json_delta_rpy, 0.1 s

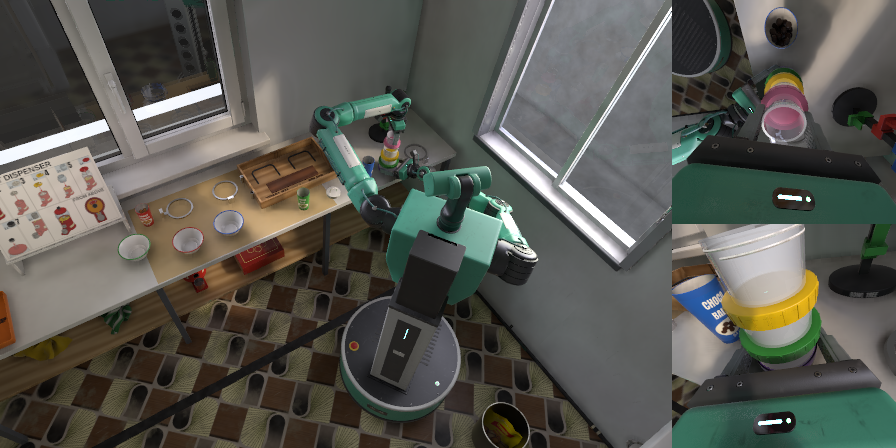R 605 368 20, 19 92 -33, 98 -20 -1, 87. L 604 370 196, 1 1 -100, 79 61 1, 55. Base. Camera -931 -5 1618, 55 23 -80, 42 -91 3

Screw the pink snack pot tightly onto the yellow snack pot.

{"right": {"grip": 0.74}, "left": {"position": {"x": 0.0, "y": -0.1, "z": -0.4}, "rotation": {"roll": -0.1, "pitch": -0.1, "yaw": 0.3}, "grip": 0.46}}
